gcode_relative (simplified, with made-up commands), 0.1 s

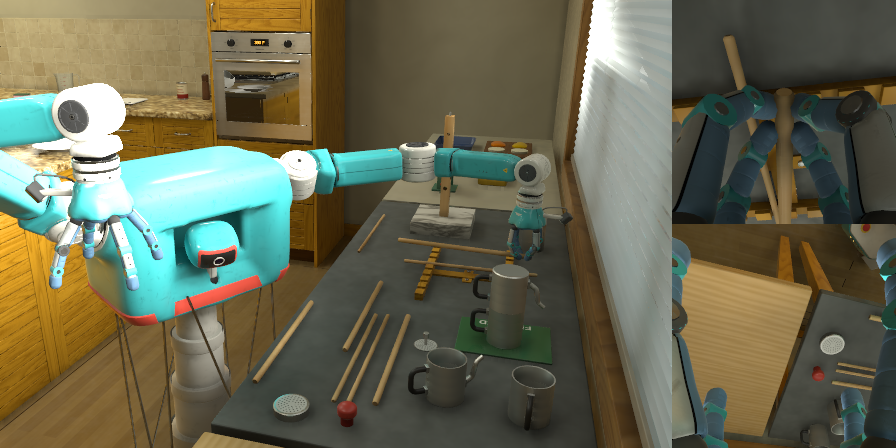R 409 -348 320, 0 0 -100, 0 100 0, 126, tips 0 -73 123, 72 0 123, 0 72 123, -72 0 123. L 473 643 86, 0 1 -100, 94 -35 0, 12, tips 0 13 122, 13 0 122, 0 -13 122, -13 0 122. Base. Camera 1217 -658 664, -70 64 -33, 67 74 0

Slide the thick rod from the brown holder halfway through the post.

T2 G91 G1 X-12.6 Y-7.4 Z4.6 A0.1 B-0.1 C-5.2 S0.0
